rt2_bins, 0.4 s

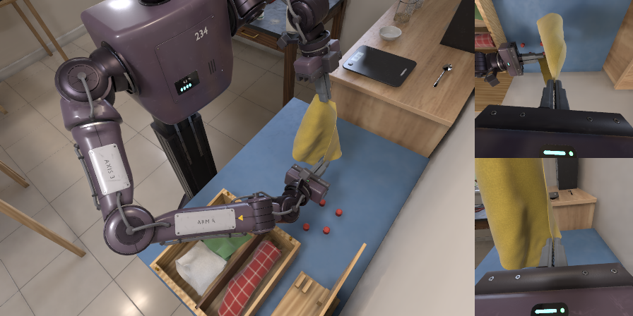R 430 165 197, -10 98 -18, 99 10 0, 2. L 369 208 391, 33 3 -94, 0 100 4, 2. Base. Camera 651 -292 901, -48 34 -80, 69 72 -10

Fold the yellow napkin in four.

0 128 128 128 128 128 128 255 128 128 128 128 128 128 247 128 128 128
